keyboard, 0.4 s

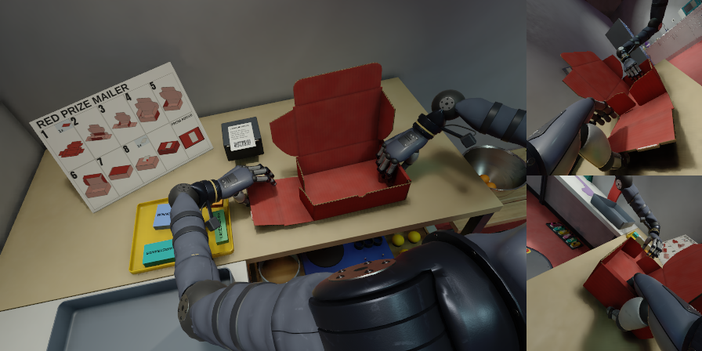R 272 713 585, -9 100 -4, -94 -10 -33, 3, tips 16 42 123, 20 61 124, 4 60 124, -13 58 121, -27 65 109. L -94 696 552, 47 84 27, -72 55 -42, 66, tips 14 -6 124, 21 -86 126, 4 -87 125, -13 -87 122, -27 -89 109. Base. Camera 739, -10 75 66, 99 13 0

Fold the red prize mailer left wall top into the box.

R> a1 f12 i3 e1 l8 x3 thumb 0 1 0 index 0 0 1 middle -1 1 2 ring 0 1 1 L> d11 r30 s9 x1
